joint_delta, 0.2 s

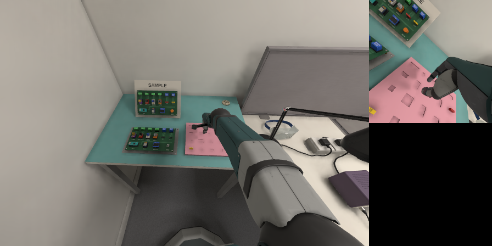R joints -85 32 87 24 4, 101 654 68, -5 1 -100, 15 99 0, 9, tips 15 29 124, 15 64 126, 6 43 74. Torso joints 477. Base. Head 83 49. Camera -49 250 605, 7 65 -76, 99 -11 0

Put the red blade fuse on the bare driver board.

R499500500500500501t500499500i500500500m500500500 B509500500 E501500
